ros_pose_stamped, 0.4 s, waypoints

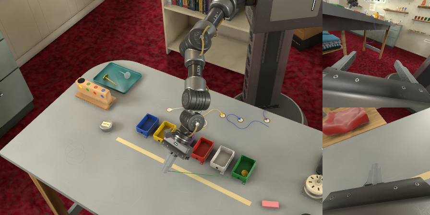R 754 -641 906, 53 -56 -63, -72 -69 0, 0. L 473 137 745, -14 -98 -13, -99 14 -3, 110. Camera 1514 -609 2062, -68 -2 -73, 7 99 -8
right_pose: {position: {x: 0.7539, y: -0.6409, z: 0.9064}, orientation: {x: 0.830, y: -0.356, z: 0.394, w: 0.170}}
right_gripper: {position: 0.0000}
left_pose: {position: {x: 0.4735, y: 0.1373, z: 0.7447}, orientation: {x: 0.484, y: -0.573, z: 0.441, w: 0.492}}
left_gripper: {position: 0.1100}

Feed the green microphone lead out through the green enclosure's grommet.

right_pose: {position: {x: 0.7520, y: -0.6451, z: 0.9064}, orientation: {x: 0.828, y: -0.359, z: 0.394, w: 0.172}}
left_pose: {position: {x: 0.4736, y: 0.1377, z: 0.7445}, orientation: {x: 0.484, y: -0.573, z: 0.441, w: 0.492}}
